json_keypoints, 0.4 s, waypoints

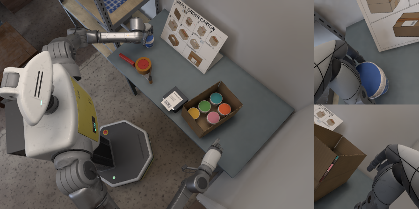R 626 -233 200, 40 34 -85, 65 55 52, 52, tips 11 4 134, 16 98 136, 7 47 80, -11 43 71. L 474 592 73, -10 -14 -98, -62 -77 17, 65, tips 10 4 134, 17 -107 136, 7 -47 80, -11 -43 71. Base. Camera 389 -329 1374, 1 32 -95, 96 -25 -7
{"right": {"points": [577.9, -273.5, 302.3, 602.2, -252.6, 181.1, 649.3, -212.7, 219.1], "thumb": [11.0, 4.0, 133.8], "index": [15.8, 98.3, 135.6], "middle": [6.8, 46.8, 79.8], "ring": [-10.6, 43.1, 71.4]}, "left": {"points": [485.5, 608.9, 191.6, 447.6, 558.8, 80.8, 500.3, 624.4, 66.0], "thumb": [9.6, 4.5, 133.7], "index": [16.6, -106.8, 135.7], "middle": [6.9, -47.4, 80.4], "ring": [-10.7, -43.4, 71.3]}, "base": [0.0, 0.0, 0.000]}

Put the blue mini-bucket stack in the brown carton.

{"right": {"points": [577.7, -273.4, 302.3, 602.2, -252.3, 181.3, 649.1, -212.7, 219.1], "thumb": [11.2, 4.3, 133.8], "middle": [6.8, 46.8, 79.2], "ring": [-10.6, 43.6, 70.6]}, "left": {"points": [485.2, 609.0, 191.7, 452.9, 565.8, 79.3, 494.5, 617.6, 67.7], "thumb": [12.1, -8.9, 133.8], "index": [16.2, -93.3, 135.4], "middle": [7.0, -47.4, 80.1], "ring": [-10.7, -43.5, 70.5]}, "base": [-0.1, -0.1, 0.000]}
